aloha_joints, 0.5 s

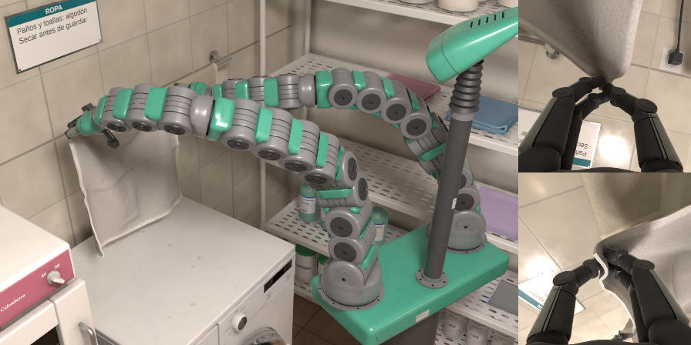R joints -52 13 -4 14 -60 10 -94, 652 442 1264, 85 46 -27, -36 12 -93, 0, tips 0 -7 146, 12 6 148, -12 4 147. L joints 31 6 20 12 3 19 -126, 536 764 1313, 84 24 -49, -36 92 -17, 0, tips 0 5 144, 12 -8 147, -12 4 143. Camera -899 1138 2051, 71 -46 -53, -55 -84 0
[0.539, 0.107, 0.342, 0.215, 0.054, 0.338, -2.202, 0.00, 0.000, 0.005, 0.144, 0.012, -0.008, 0.147, -0.012, 0.004, 0.143, -0.904, 0.219, -0.063, 0.247, -1.045, 0.170, -1.636, 0.00, 0.000, -0.007, 0.146, 0.012, 0.006, 0.148, -0.012, 0.004, 0.147]

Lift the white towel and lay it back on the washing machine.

[0.531, 0.122, 0.334, 0.220, 0.014, 0.304, -2.323, 0.00, 0.000, -0.016, 0.132, 0.012, 0.014, 0.137, -0.012, 0.016, 0.137, -0.901, 0.258, -0.067, 0.187, -1.059, 0.215, -1.754, 0.00, 0.000, 0.020, 0.130, 0.012, -0.016, 0.136, -0.012, -0.016, 0.136]
